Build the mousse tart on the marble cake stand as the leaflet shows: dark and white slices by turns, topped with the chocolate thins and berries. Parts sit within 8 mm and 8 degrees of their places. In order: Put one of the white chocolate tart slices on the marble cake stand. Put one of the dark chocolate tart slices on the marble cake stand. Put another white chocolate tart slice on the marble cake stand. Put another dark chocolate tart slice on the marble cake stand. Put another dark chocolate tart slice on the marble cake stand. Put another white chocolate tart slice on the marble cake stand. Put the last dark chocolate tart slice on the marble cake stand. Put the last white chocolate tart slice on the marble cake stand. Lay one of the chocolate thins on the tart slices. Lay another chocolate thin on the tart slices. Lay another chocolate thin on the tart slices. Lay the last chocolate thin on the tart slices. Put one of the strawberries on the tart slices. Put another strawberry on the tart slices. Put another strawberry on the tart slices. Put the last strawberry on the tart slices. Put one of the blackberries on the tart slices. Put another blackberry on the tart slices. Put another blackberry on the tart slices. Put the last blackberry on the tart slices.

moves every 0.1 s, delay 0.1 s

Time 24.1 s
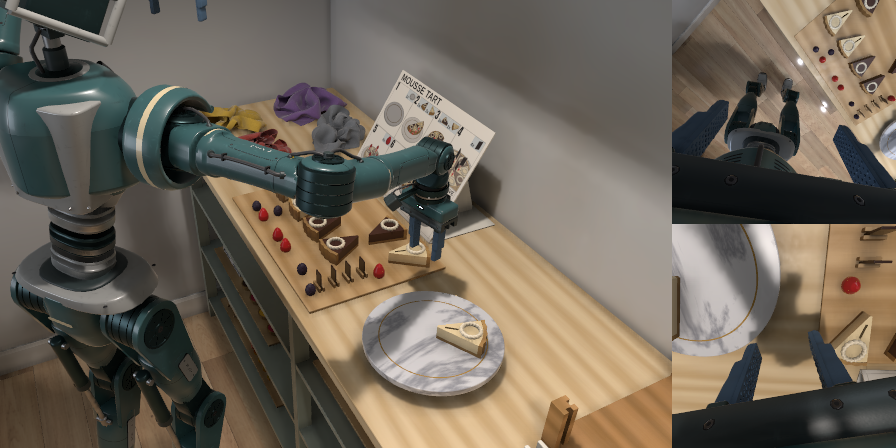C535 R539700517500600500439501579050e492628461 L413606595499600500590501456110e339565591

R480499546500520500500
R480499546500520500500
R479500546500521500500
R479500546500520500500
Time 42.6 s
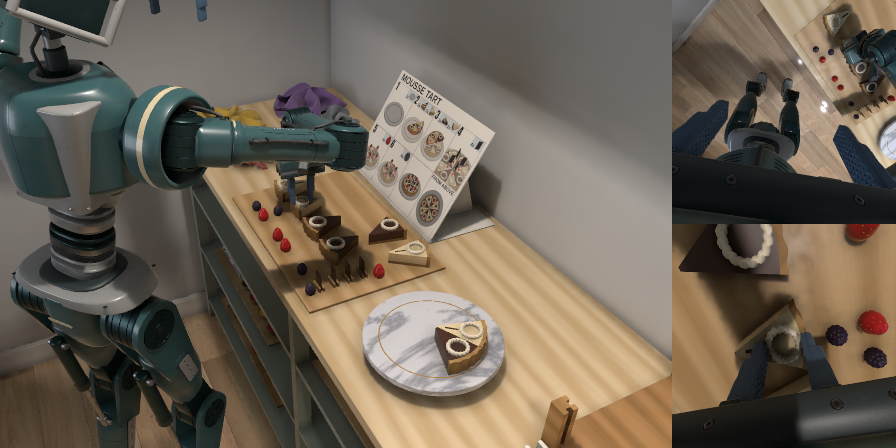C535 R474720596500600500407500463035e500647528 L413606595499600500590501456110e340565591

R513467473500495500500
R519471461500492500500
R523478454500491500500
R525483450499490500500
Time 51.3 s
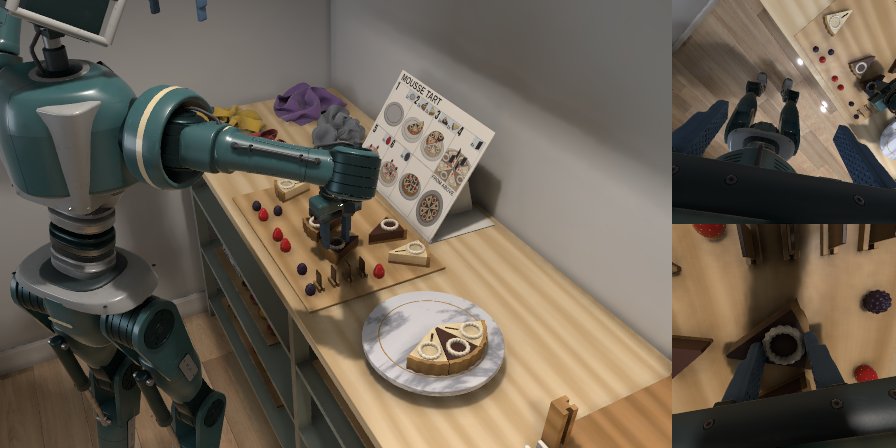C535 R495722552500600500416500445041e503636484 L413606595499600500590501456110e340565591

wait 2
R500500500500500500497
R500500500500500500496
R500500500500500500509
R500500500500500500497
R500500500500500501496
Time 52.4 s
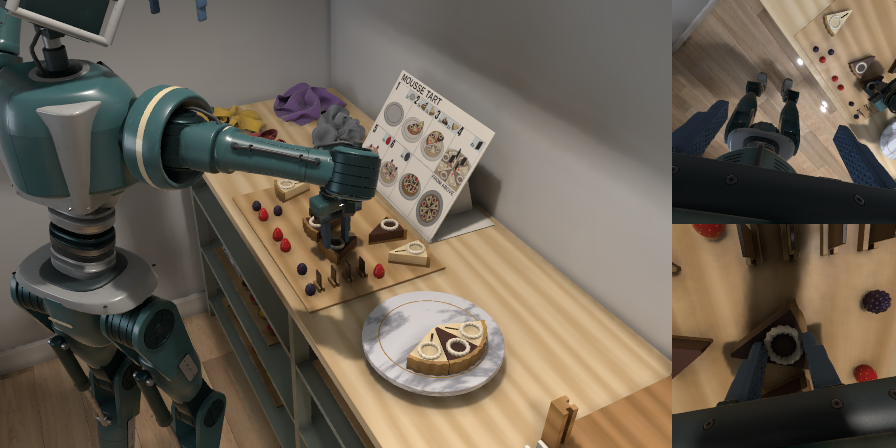C535 R495722552500600500416500445038e503636484 L413606595499600500590501456110e340565591

hold
R500500500500500500497
R500500500500500500509
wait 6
R500491499
R501480497
R505469487
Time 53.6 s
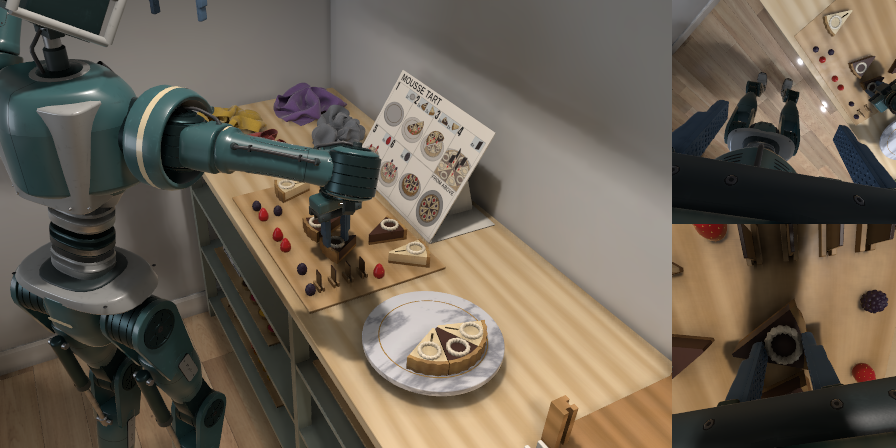C535 R495720552500600500416500446037e502636484 L413606595499600500590501456110e340565591

R510465474
R515469461
R518476453e476494450 Le500500499
R519482448499501500500
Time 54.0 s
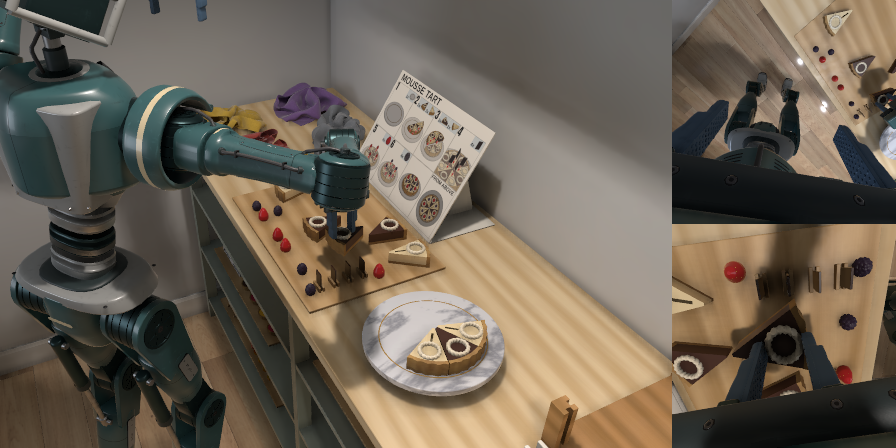C535 R500706537500600500416500445037e494631465 L413606595499600500590501456110e340565591

R519486447
R520488446
R521489445500501500500
R520491447500501500500e467497470
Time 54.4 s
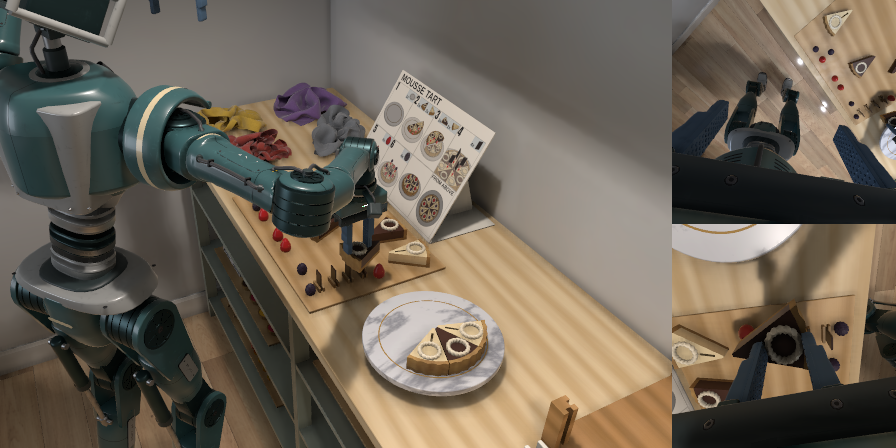C535 R507701517500600500416500446037e483630451 L413606595499600500590501456110e340565591

R520493446e468499474
R520495446e469498477
R521495444e472496482
R521496445499501500500e477497486 Le500501501
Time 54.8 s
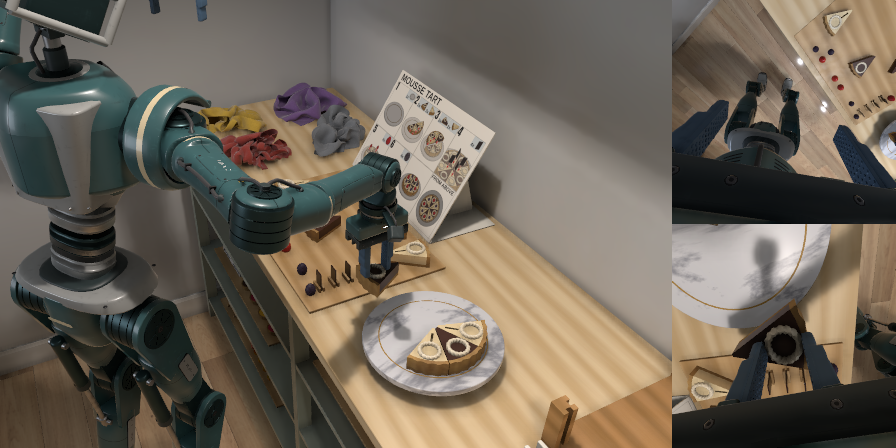C535 R515699494500600500415500447037e469628439 L413606595499600500590501456110e340565591

R520498447e482498490
R519502449500501500500e487500493
R516506455e490501495
R511510470e496502498
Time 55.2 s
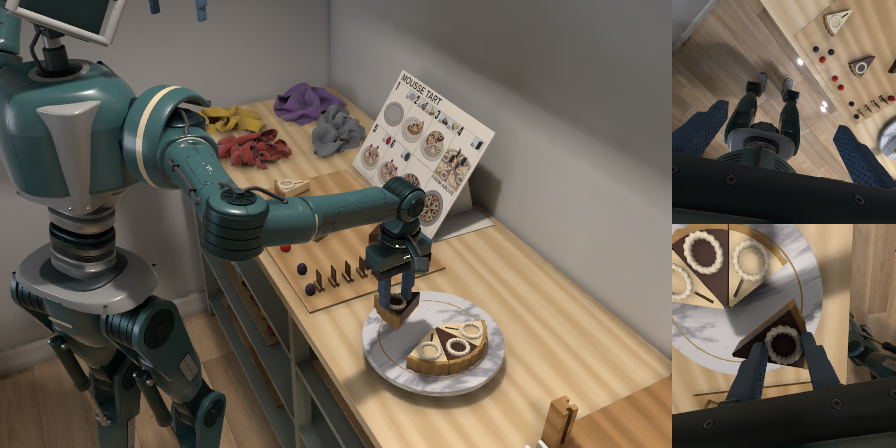C535 R523699472500600500415500448037e461628434 L413606595499600500590501456110e339565592

R506512485e500503500
R503509494e501505500
Re500501500
hold
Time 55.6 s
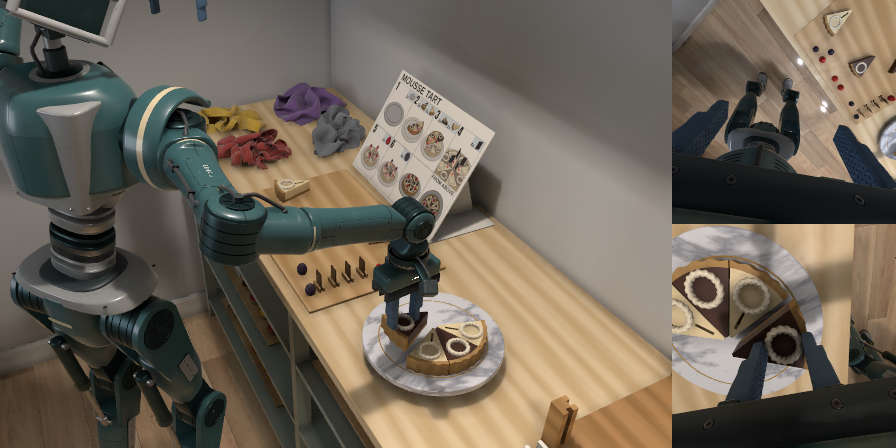C535 R525703466500600500415500448037e460629434 L413605595499600500590501456110e340565591

hold
R500504502
R501511503
R501516502
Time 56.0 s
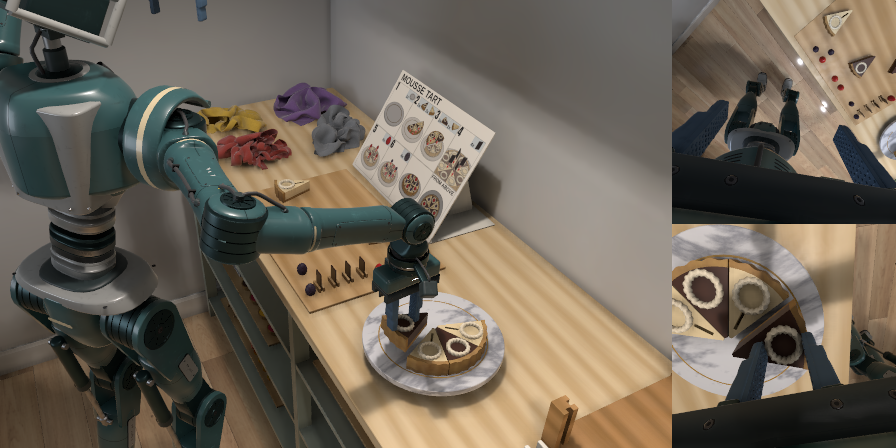C535 R525704466500600500415500448037e460629434 L413606595499600500590501456110e340565591

R501519501
R501519501e505507502
R502516501e506507502
R502511501e504505503
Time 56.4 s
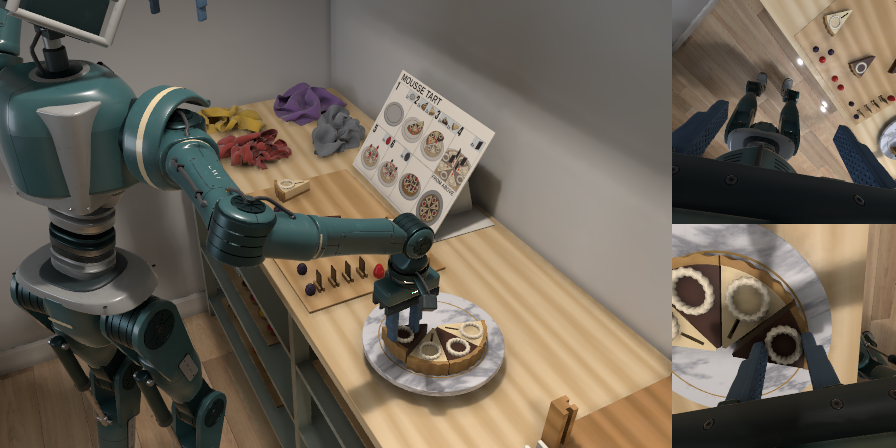C535 R525712467500600500415500448037e462631435 L413606595499600500590501456110e340565591

R502507501500499500513e503503502
Re500502500
hold
hold
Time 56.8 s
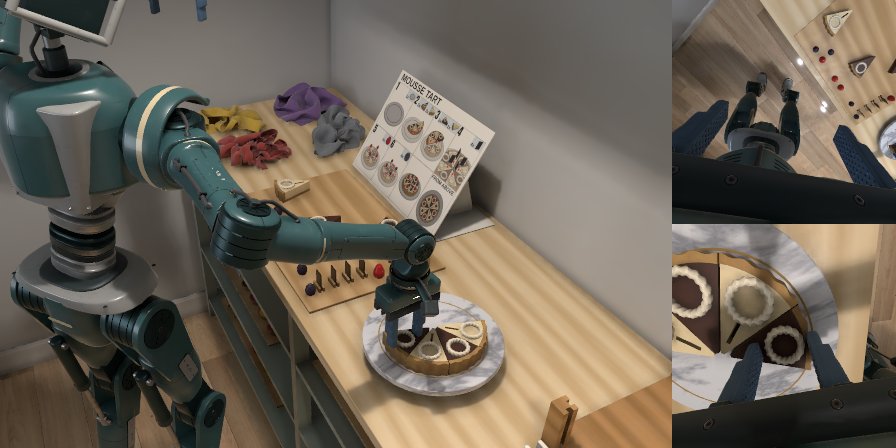C535 R526715467500600500415500447050e464632436 L413606595499600500590501456110e339565591

hold
hold
R500492502
R500484506
R499480520
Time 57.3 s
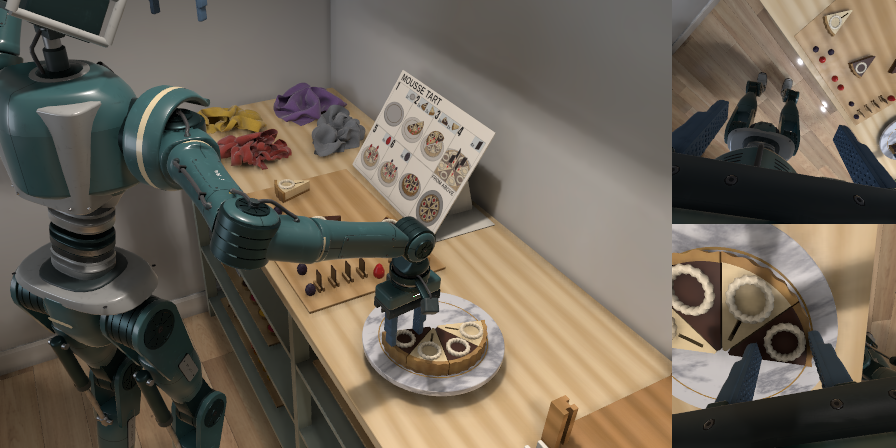C535 R526712468500600500415500447050e464632436 L413606595499600500590501456110e340565591

R499481534
R500486547500499500500e520501512
R501491553e524503516
R501494556500499500500e529504520
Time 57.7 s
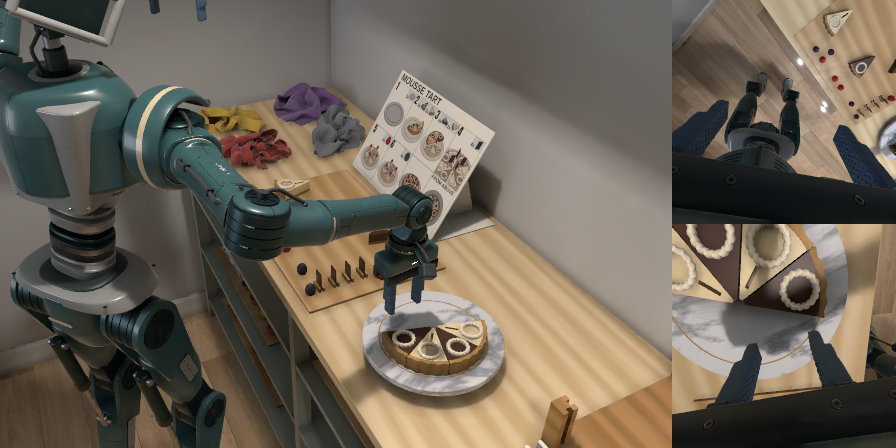C535 R526705483500600500415500447050e468630438 L413606595499600500590501456110e340565591

R499496557500499500500
R500497556500498500500
R500499556
R500500556
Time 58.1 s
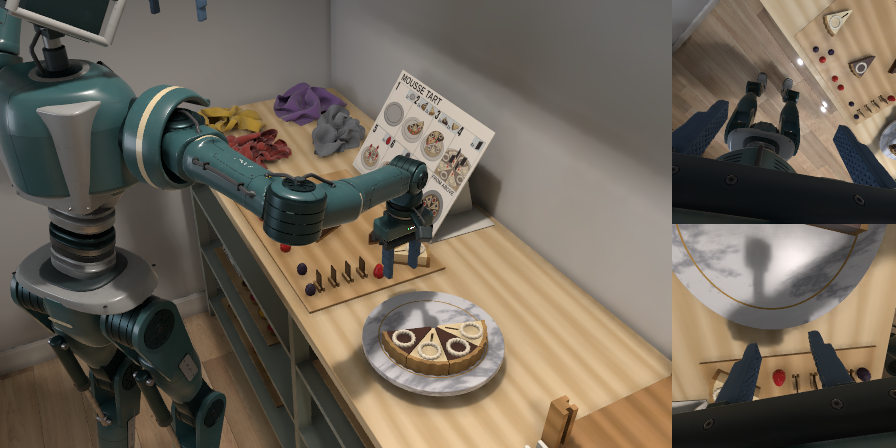C535 R527704506500600499416500445050e480631448 L413606595499600500590501456110e340565591

R499501556501499500500
R499501557
R499501556500498500500
R500502556
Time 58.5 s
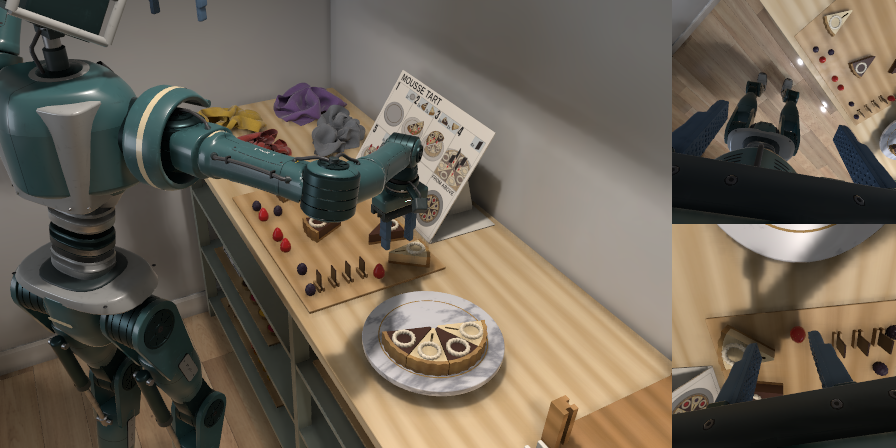C535 R527704530500600500417500444050e493631463 L413606595499600500590501456110e339565591

R500504556
R499506556501499500500
R499507554e513502548
R500510551501498499500e509503548
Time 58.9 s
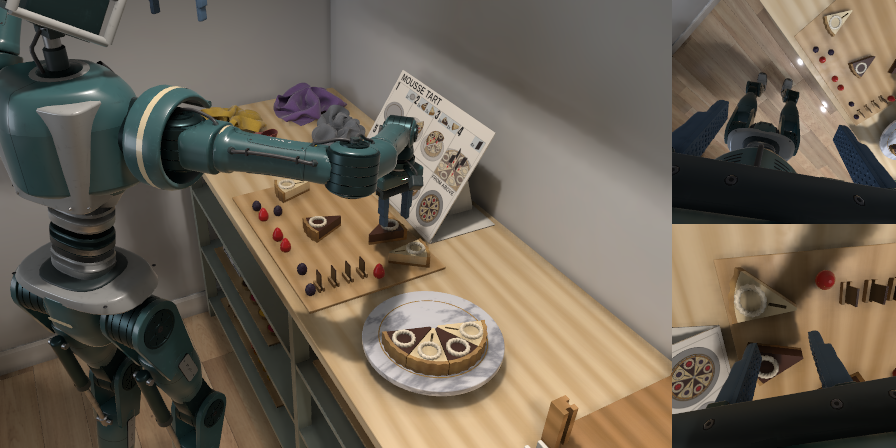C535 R528706553499600499418499443050e502633483 L413606595499600500590501456110e339565591

R500513545e506503546
R499517529
R500516514
R501511503
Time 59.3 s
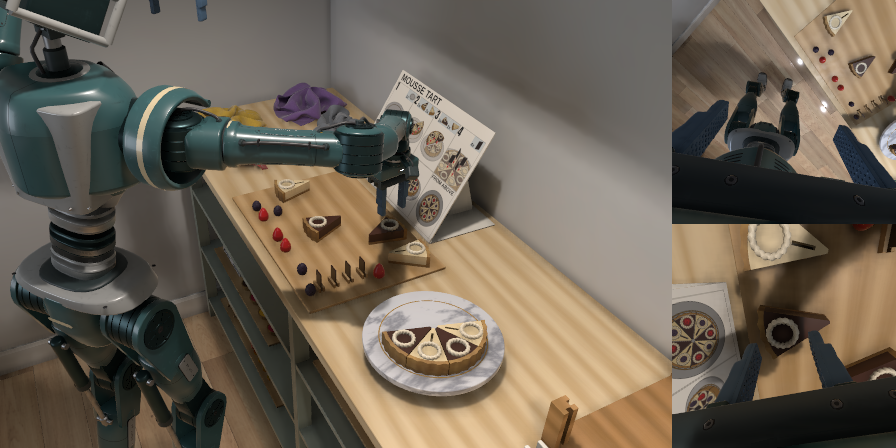C535 R528711569500600500419500441050e505634501 L413606595499600500590501456110e340565591

R500504501
hold
hold
R499506502
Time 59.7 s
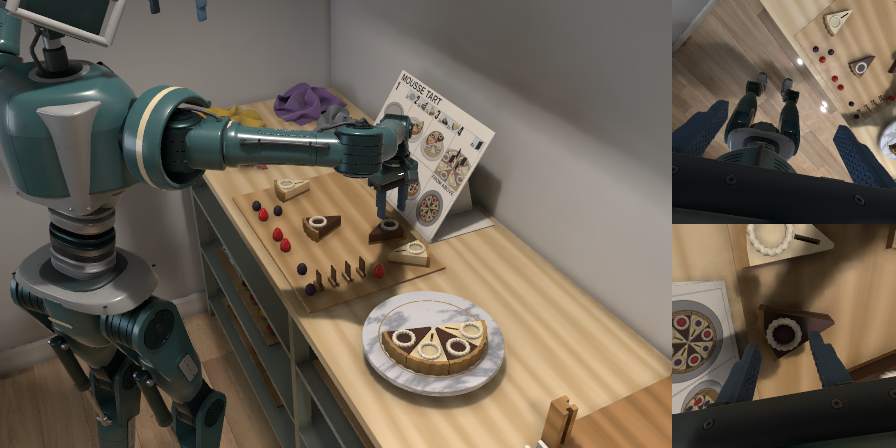C535 R528713570500600500419500441050e505635502 L413606595499600500590501456110e340565591

R499513503500499500500
R499518503
R499518502
R499515500
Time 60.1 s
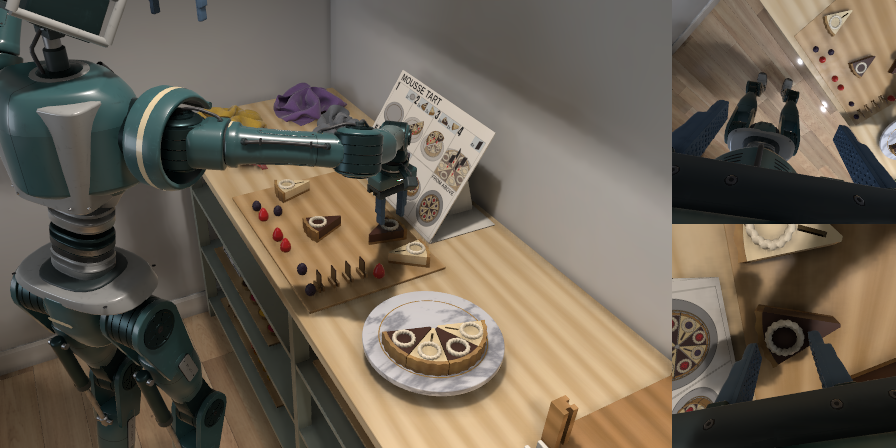C535 R528719571500600500420500441050e505637504 L413606595499600500590501456110e340565591

R500510500
hold
hold
R500500500
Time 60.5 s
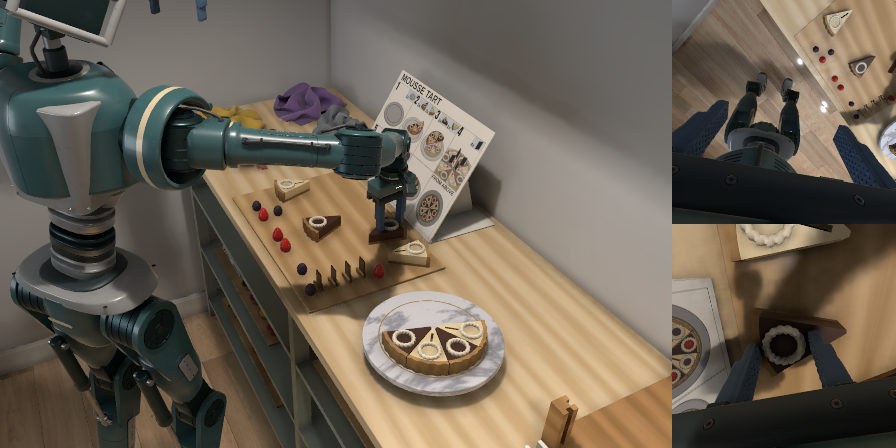C535 R527722571500600500420500441050e505639506 L413606595499600500590501456110e340565591

R500500500500500500497
hold
hold
R500500500500500500497
hold
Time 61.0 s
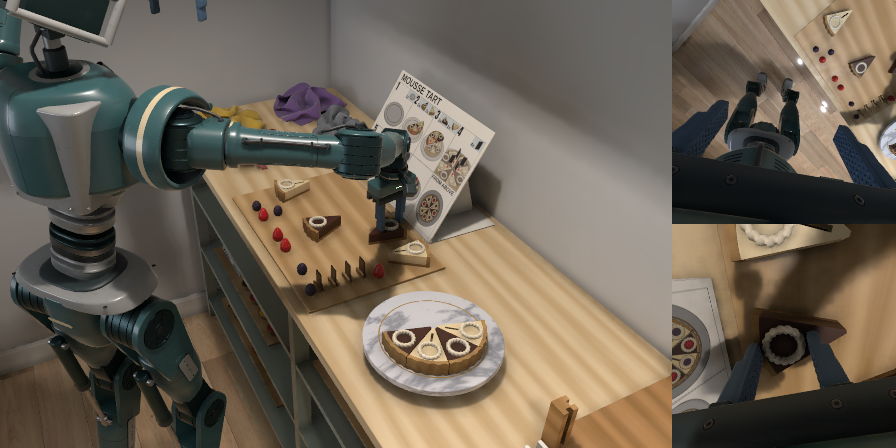C535 R528722571500600500420500441047e505639506 L413606595499600500590501456110e340565591

R500500500500500500497
hold
R500500500500500500497
hold
hold
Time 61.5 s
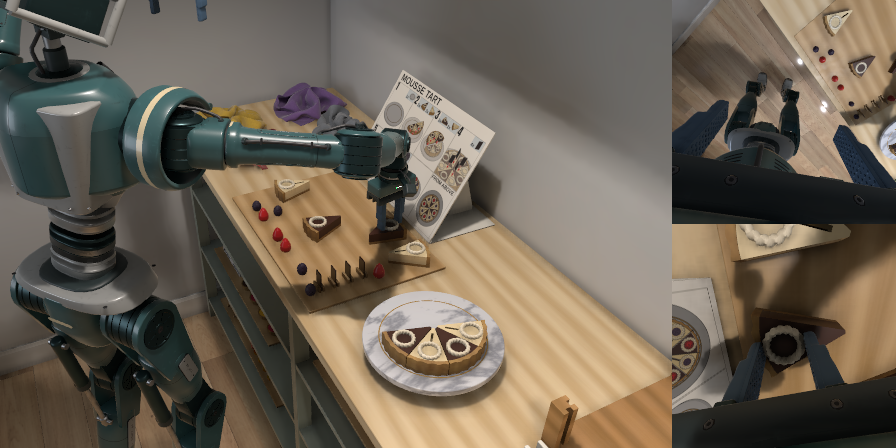C535 R527722571500600500420500441040e505639506 L413606595499600500590501456110e340565591

hold
R500500500
hold
R500500500500500500497
R500500500500500500496
R500500500500500500509
R500500500500500500497
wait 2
R500500500500500500496
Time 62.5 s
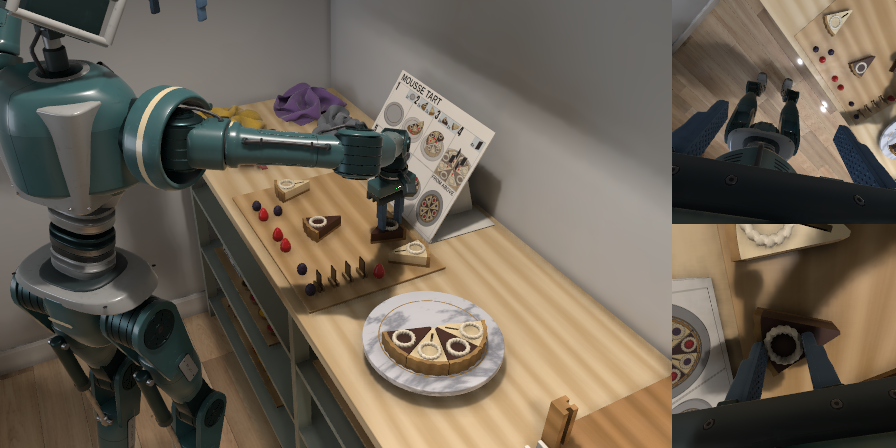C535 R527722571500600500420500441037e505638506 L413606595499600500590501456110e340565591

R500500500500500500509
R500500500500500500509
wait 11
R501491499
R502482495
R507474483
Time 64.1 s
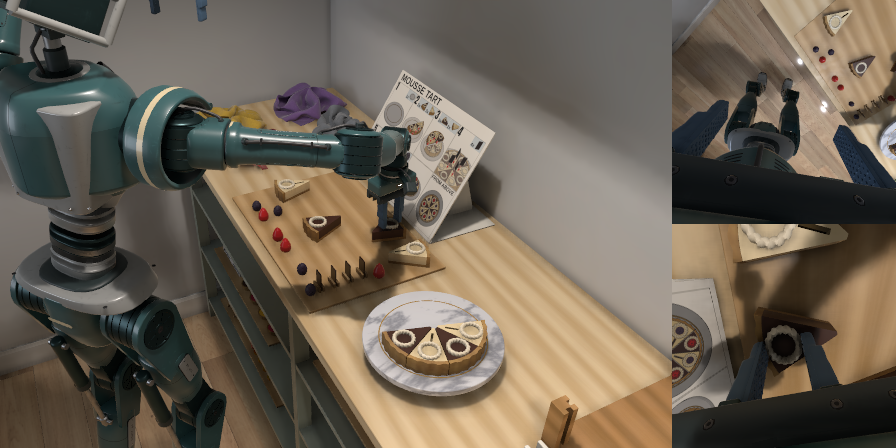C535 R528720571500600500420500441036e505638505 L413606595499600500590501456110e340565591

R512472469500501500500
R516475457
R517480452500502500500
R518484449
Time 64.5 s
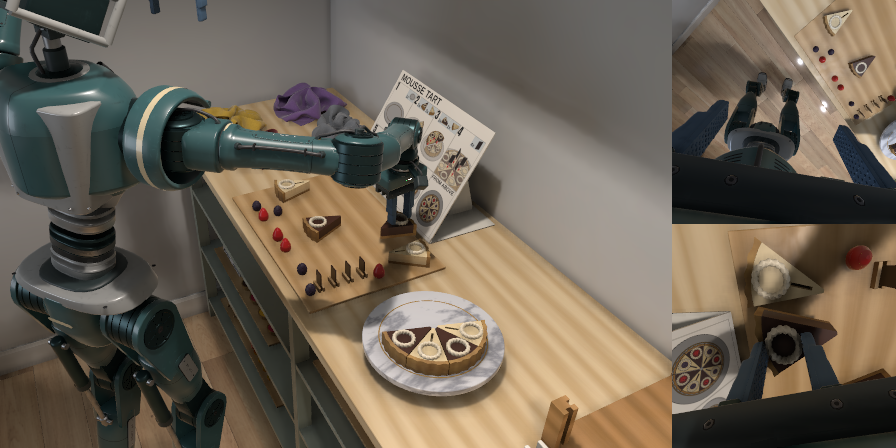C535 R533709557501600500419501441036e504634492 L413606595499600500590501456110e340565591

R519486449
R520488448499501501500
R520490448500502501500
R519491448500502500500
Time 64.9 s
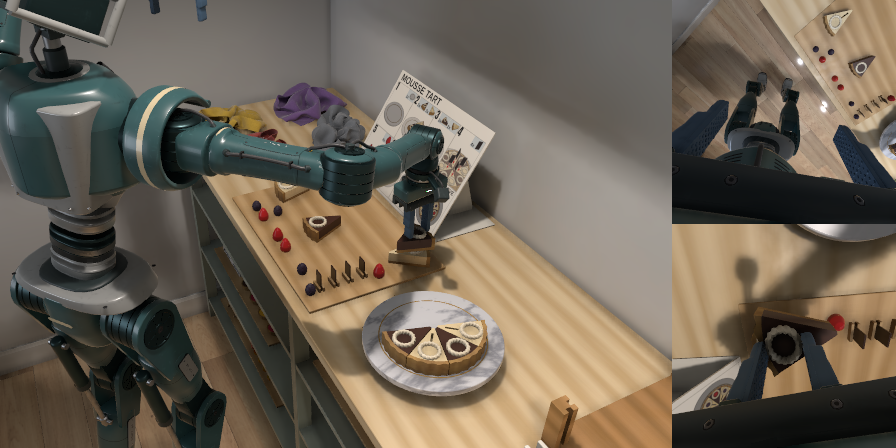C535 R540704535500600500418500443036e500633476 L413606595499600500590501456110e340565591

R519491448
R519492448499502500500
R519493447e487502478 Le499500500
R519494447500502500500
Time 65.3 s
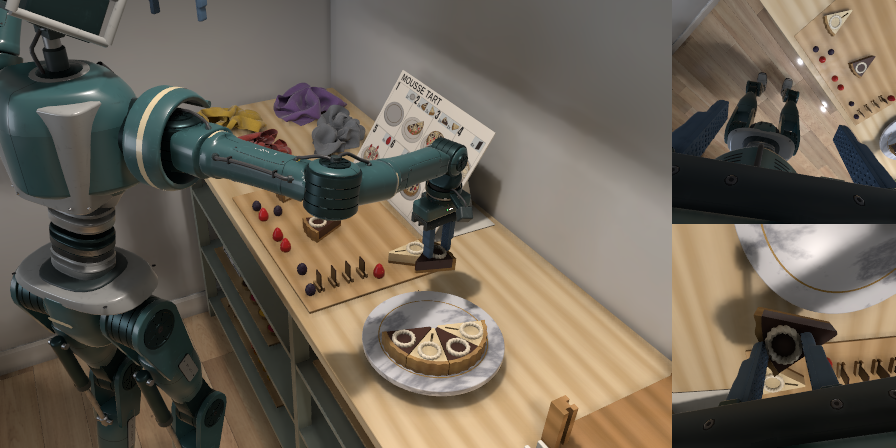C535 R547701513500600500416500445036e494631464 L413606595499600500590501456110e340565591

R519496448
R518499452500501500500
R515502459499501500500
R510507472
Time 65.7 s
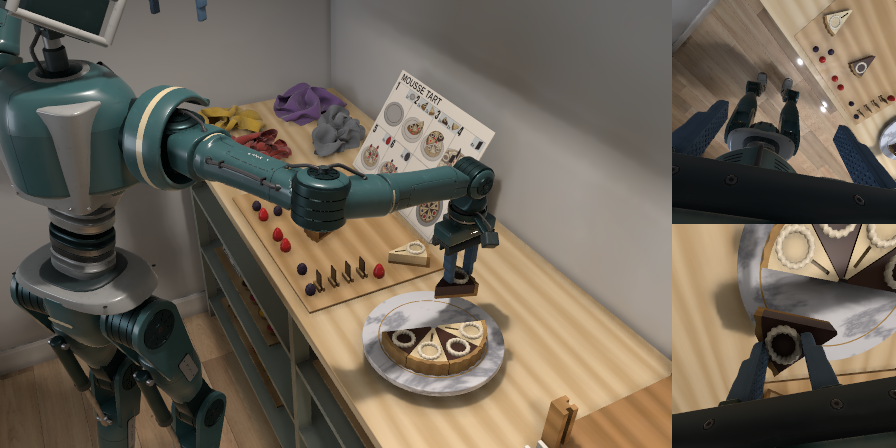C535 R555700490500600500415500447036e489632457 L413606595499600500590501456110e339565591

R506511485
R503508494
hold
hold
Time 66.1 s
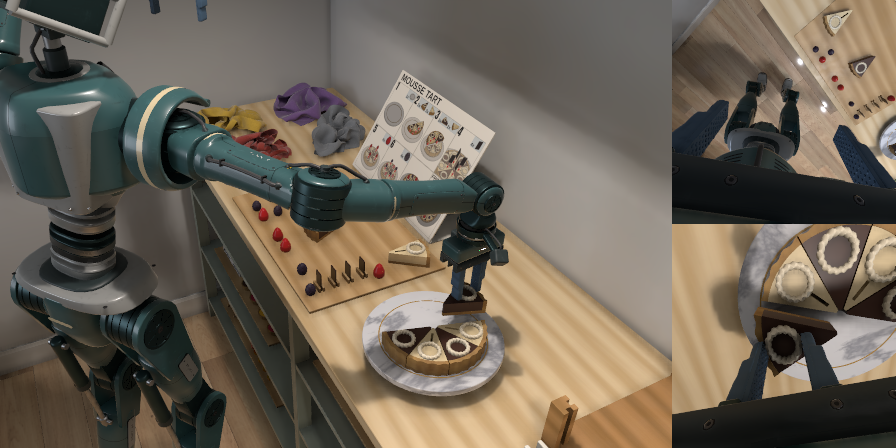C535 R557703486500600499415499447036e490632458 L413606595499600500590501456110e339565591

hold
R500504500500501500500
R500510499
R500516499500501500500
R500519499
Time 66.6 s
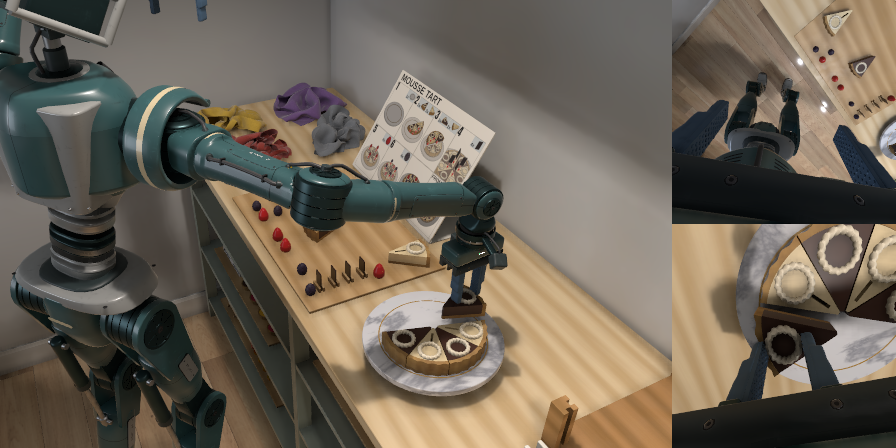C535 R557706486500600499415499448036e490632458 L413606595499600500590501456110e340565591

R499517499
R499514498
R498510498
R498507499500500499514
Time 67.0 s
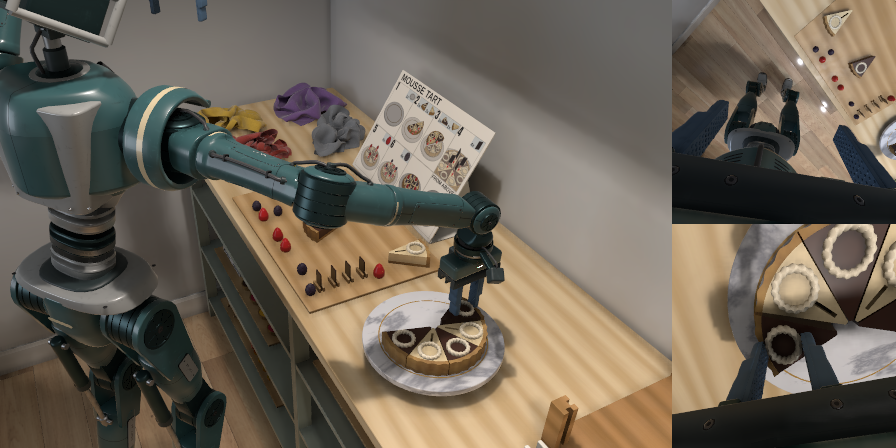C535 R556713485500600500414499448036e491632460 L413606595499600500590501456110e340565591

hold
hold
hold
hold
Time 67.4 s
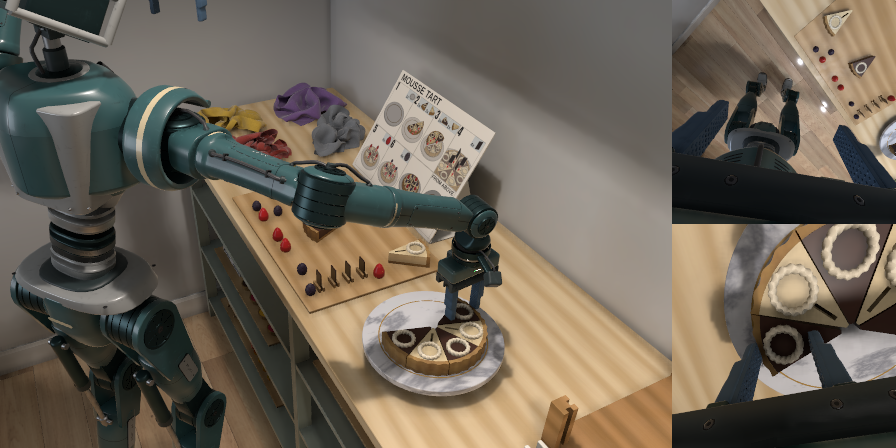C535 R556714485500600500414500448050e491632459 L413606595499600500590501456110e340565591

hold
R500493502e498502498
R499485505500501500500e497503496
R495482517500503500500
R492485530500505500500
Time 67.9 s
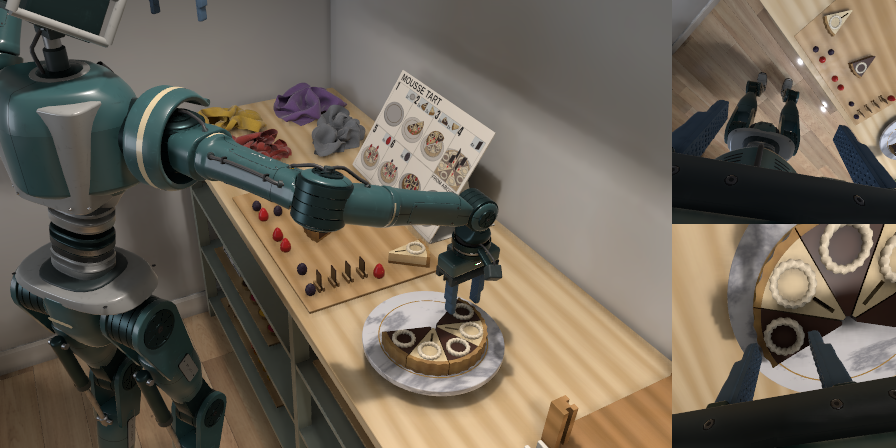C535 R556710487501600500414500449050e490633458 L413605595499600500590501456110e340565591

R489490542500507501500
R487494548500508501500
R486497550500508500500
R486499551500508500500
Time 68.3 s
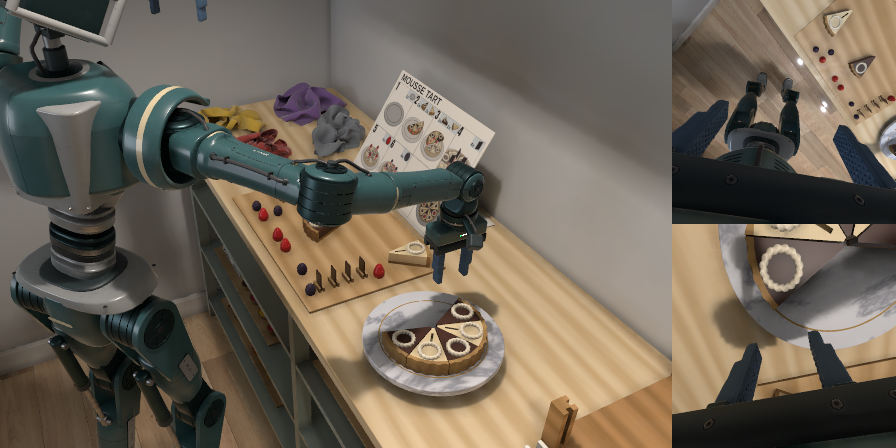C535 R551706505500600500409500458050e492632461 L413606595499600500590501456110e340565592

R486500551500509500500
R487502551500509500500
R487504551500508500500
R486506550500508500500
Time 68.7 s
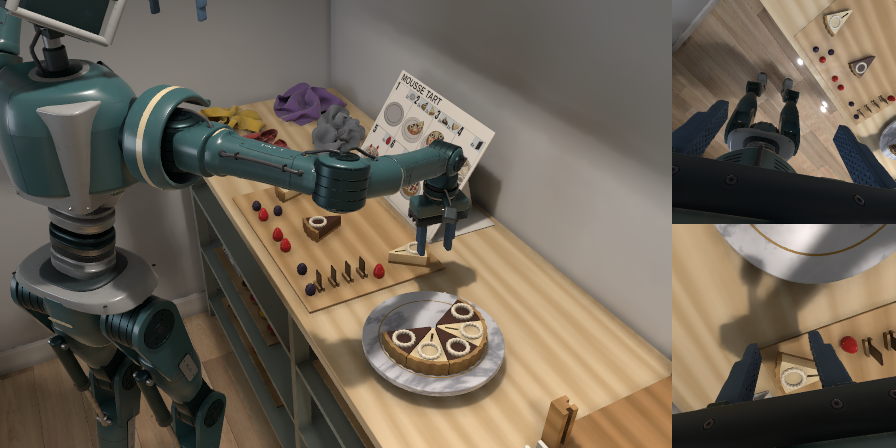C535 R546706526500600499405500470050e497632470 L413606595499600500590501456110e340565592

R487508546501508500500
R489511539501507500500
R493514526500504500500
R496515514500502500500
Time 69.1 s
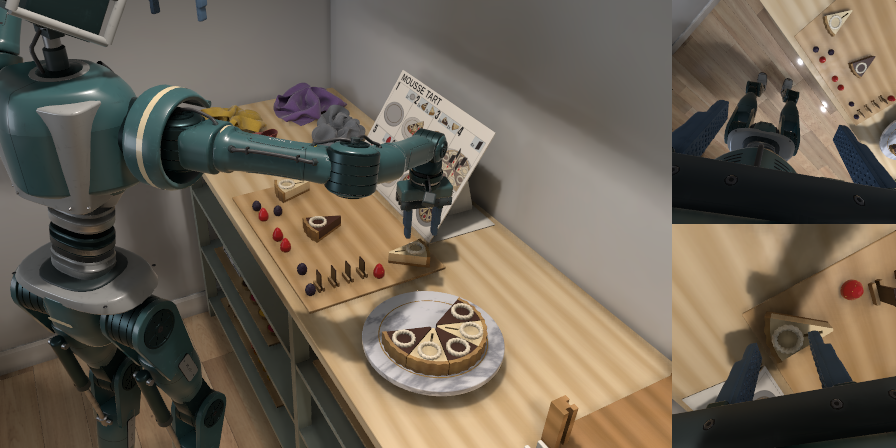C535 R541710544500600500402500480050e502633483 L413606595499600500590501456110e339565592

R499510505
hold
hold
hold
R500506502
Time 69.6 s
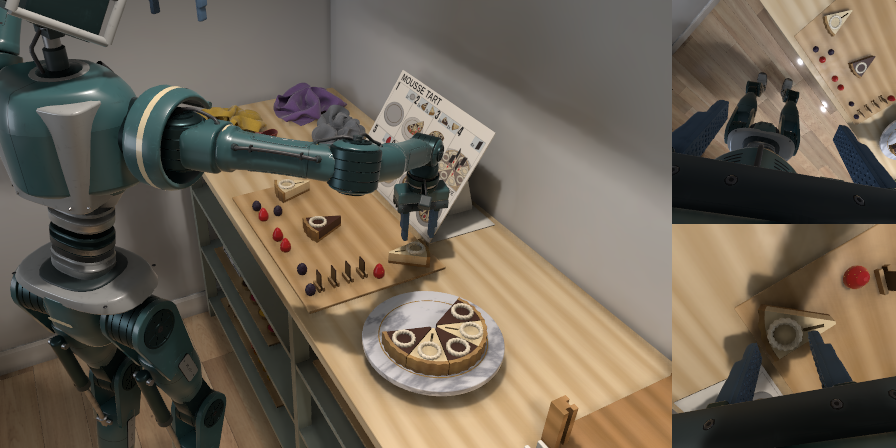C535 R541714546500600500402500481050e503635487 L413606595499600500590501456110e339565592

R499512503
R499517503
R499518501
R500515500
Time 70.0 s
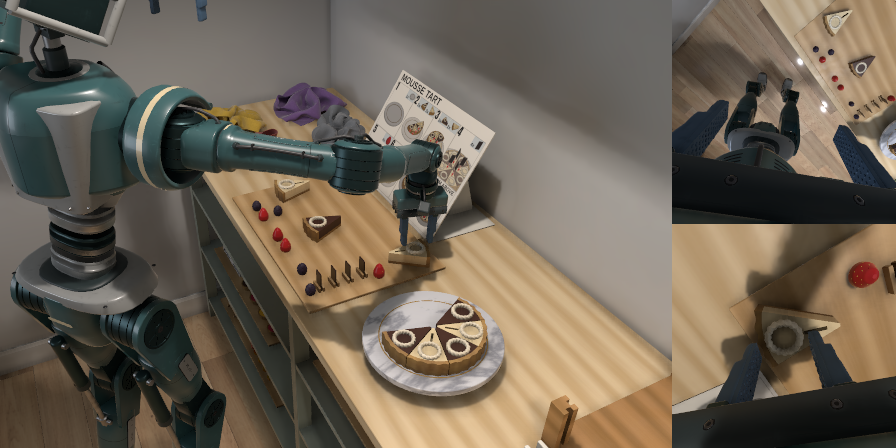C535 R541719547500600500402500481050e504636488 L413606595499600500590501456110e339565592

R500509500
R500504500
hold
hold
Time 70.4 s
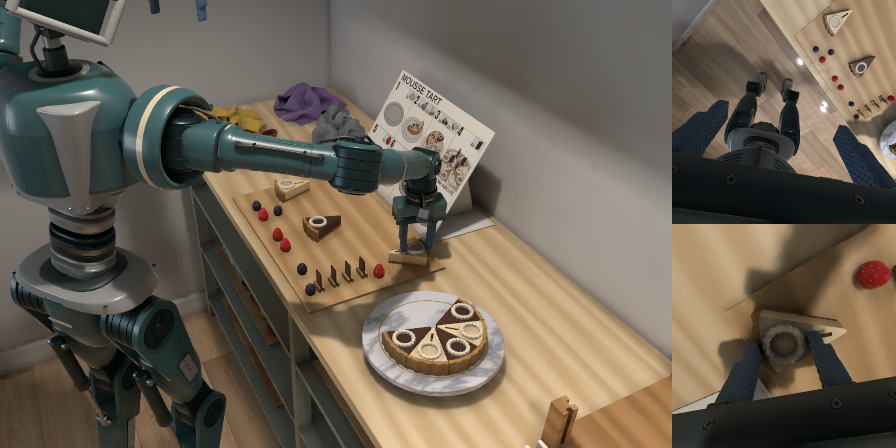C535 R541722547500600500402500481050e504637490 L413606595499600500590501456110e339565592

R500500500500499500497
R500500500500499500496
hold
hold
hold
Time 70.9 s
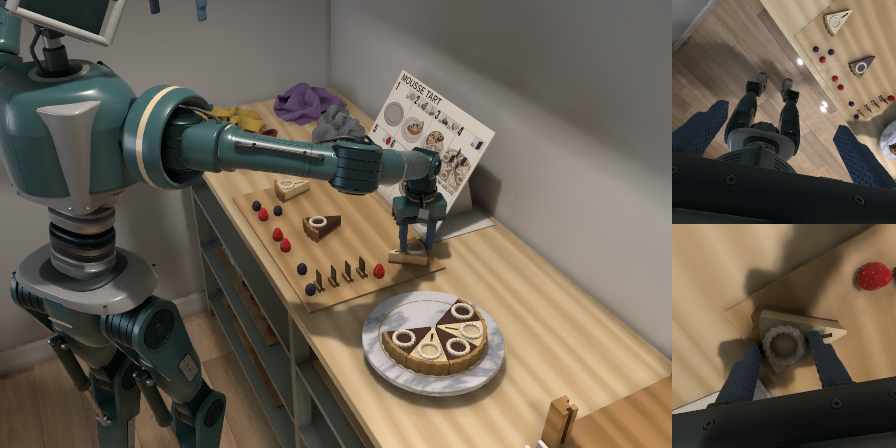C535 R541722547500600500402500480049e504637490 L413606595499600500590501456110e339565592

R500500500500501500497
hold
R500500500500500500497
hold
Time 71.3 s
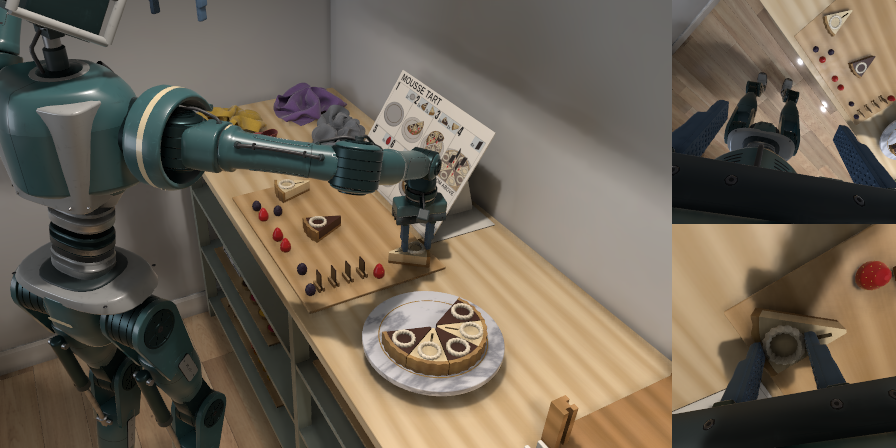C535 R541722547500600500402500481043e504637490 L413606595499600500590501456110e340565592

hold
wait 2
R500500500500500500497
R500500500500500500496
R500500500500500500509
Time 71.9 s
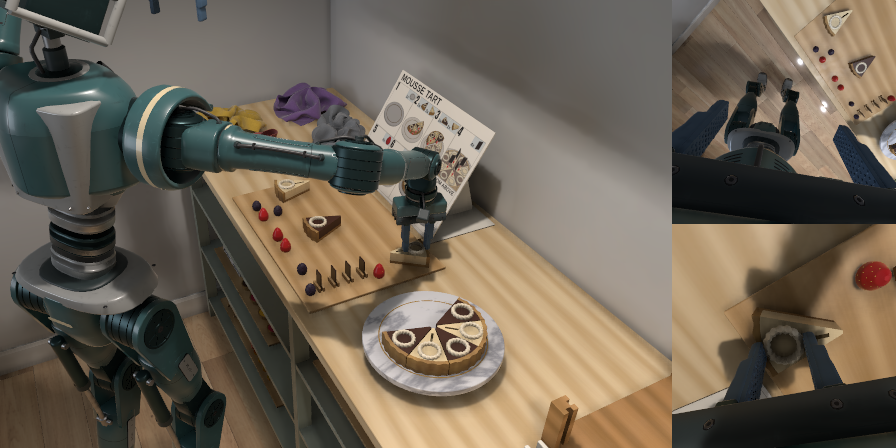C535 R541722547500600500402500481039e504637490 L413606595499600500590501456110e340565592

R500500500500500500497
R500500500500500500496
R500500500500500500509
R500500500500500500497
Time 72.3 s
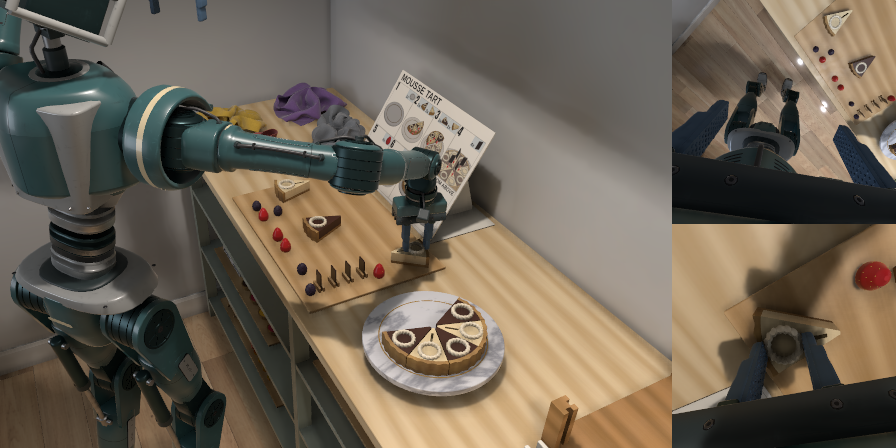C535 R541722547500600500402500481037e504637490 L413606595499600500590501456110e340565592

hold
hold
R500500500500500500496
R500500500500500499509
R500500500500500500497
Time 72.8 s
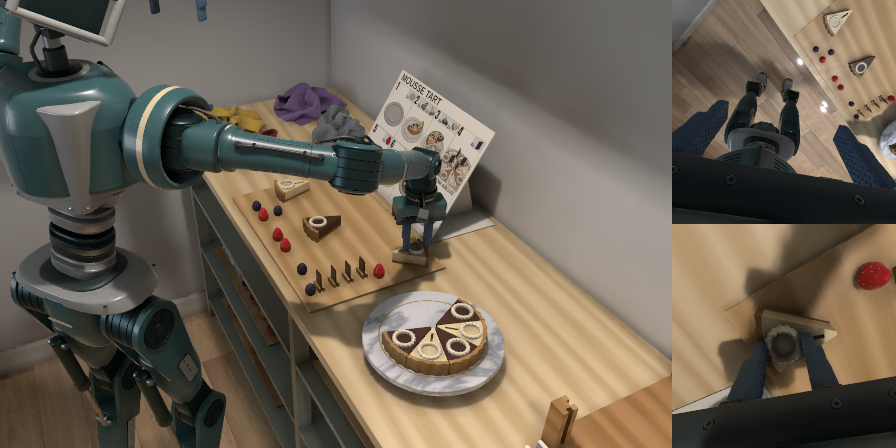C535 R541722547500600500402500481035e504637490 L413606595499600500590501456110e340565592

R500500500500500500500
hold
R500500500500500500496
R500500500500500500509
R500500500500500500509
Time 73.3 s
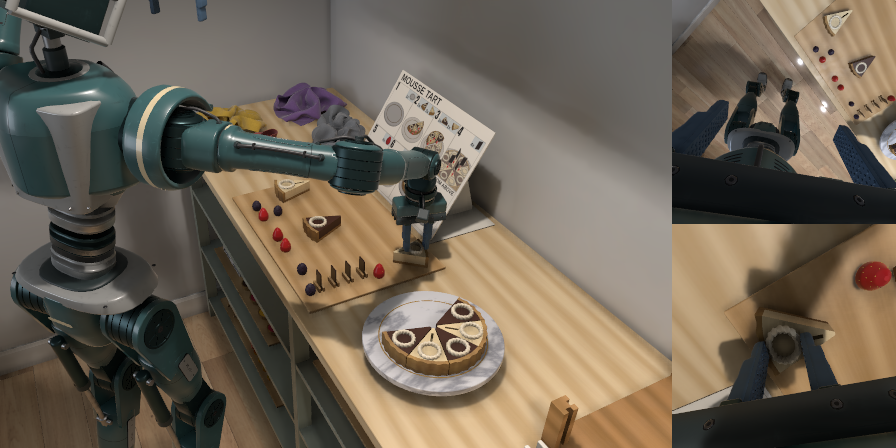C535 R541722547500600500402500481034e504637490 L413606595499600500590501456110e340565592

hold
hold
R500491498500499500500
R501482495500497500500
R502476487500492500500
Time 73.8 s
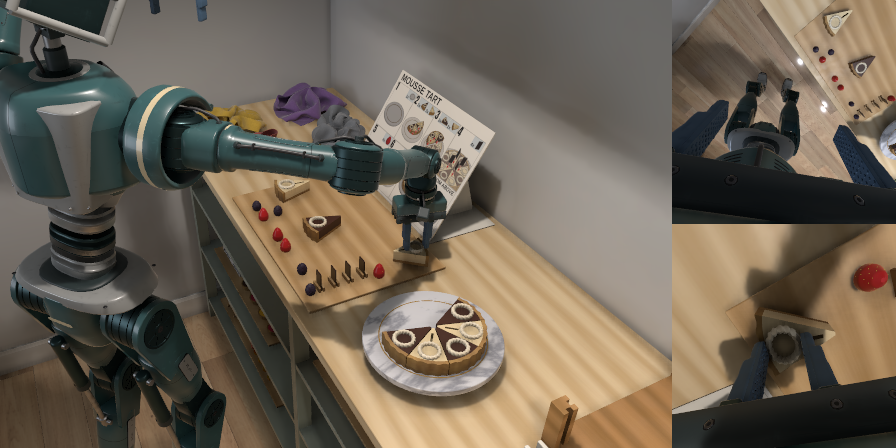C535 R541720547500600500402500480035e504636489 L413606595499600500590501456110e339565592

R502476479500487500500
R503479472500483500500
R504482469500481501500
R504486468500480501500
